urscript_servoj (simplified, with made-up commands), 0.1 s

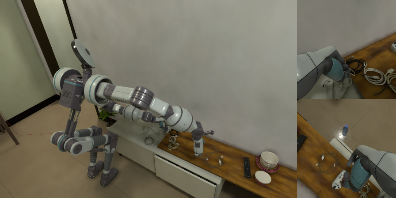R joints 79 115 -96 81 135 -39 117, 268 -956 646, 71 5 -70, -69 -11 -71, 11, tips 24 36 134, 26 81 135, 9 54 93. L joints 70 -19 -88 75 -8 -65 87, 462 -554 495, 0 -38 -93, -95 29 -12, 0, tips 22 -48 153, 30 -62 155, 6 -58 153. Torso joints 243. Camera -727 -1204 1769, 68 47 -56, 52 -85 -9
right: servoj([1.3828, 2.0040, -1.6790, 1.4218, 2.3567, -0.6841, 2.0425])
right: rq_move(231)
right: set_thumb([0.024, 0.036, 0.134])
right: set_index([0.026, 0.081, 0.135])
right: set_middle([0.009, 0.054, 0.093])
left: servoj([1.2220, -0.3257, -1.5347, 1.3136, -0.1359, -1.1407, 1.5197])
left: rq_move(255)
left: set_thumb([0.022, -0.048, 0.153])
left: set_index([0.030, -0.062, 0.155])
left: set_middle([0.006, -0.058, 0.153])
set_torso([0.243])

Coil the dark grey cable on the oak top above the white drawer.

right: rq_move(232)
left: servoj([1.2243, -0.3251, -1.5311, 1.3225, -0.1325, -1.1486, 1.5148])
left: set_thumb([0.023, -0.062, 0.149])
left: set_index([0.029, -0.053, 0.151])
left: set_middle([0.006, -0.056, 0.153])
